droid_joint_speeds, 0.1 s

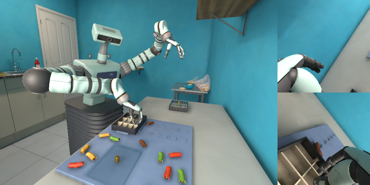R joints 87 76 -74 130 69 -72 87, 515 -159 30, 5 0 -100, 94 35 5, 1, tips 13 32 105, 18 46 106, 4 45 106. L joints 133 69 -74 95 127 -110 92, 561 159 346, 0 0 -100, -100 0 0, 81, tips 13 10 103, 18 -89 104, 3 -90 105. Torso joints 129. Camera 868 -657 329, -55 80 -24, 82 57 2

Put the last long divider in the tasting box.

[0.00, 0.00, 0.00, 0.00, 0.01, 0.00, 0.00, 0.91, 0.000, -0.024, -0.001, 0.000, 0.025, -0.001, 0.000, 0.034, -0.002, 0.00, 0.00, 0.00, -0.01, 0.00, 0.00, 0.00, 0.00, 0.000, 0.000, 0.000, 0.000, 0.000, 0.000, 0.000, 0.000, 0.000, 0.000]
